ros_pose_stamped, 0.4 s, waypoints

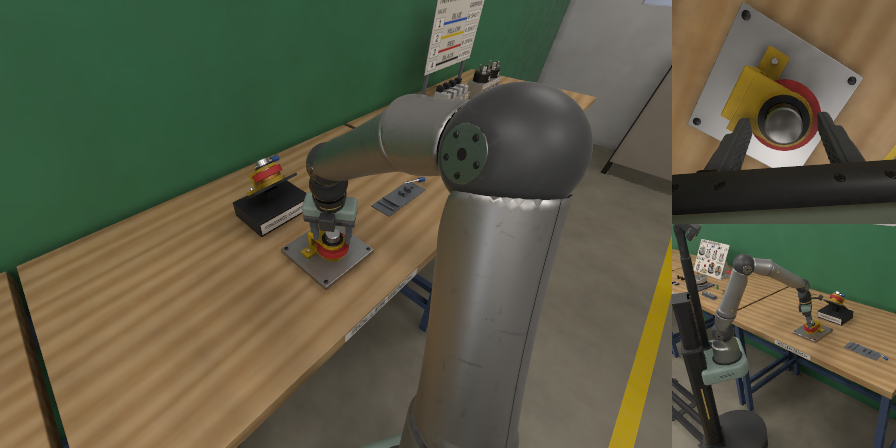R 527 -3 77, 16 -7 -98, -43 -90 0, 66. Base. Head -15 42. Camera 13 128 593, 72 -20 -67, -26 -96 0
pose: {position: {x: 0.5274, y: -0.0029, z: 0.0771}, orientation: {x: 0.971, y: -0.221, z: 0.086, w: 0.018}}
gripper: {position: 0.0661}
base: {forward: 0.0000, left: 0.0000, turn_left: 0.000}
head: {pan: -0.267, tilt: 0.732}

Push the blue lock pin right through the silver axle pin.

pose: {position: {x: 0.5278, y: -0.0036, z: 0.0872}, orientation: {x: 0.971, y: -0.220, z: 0.086, w: 0.018}}
gripper: {position: 0.0683}
base: {forward: -0.0001, left: 0.0002, turn_left: 0.000}
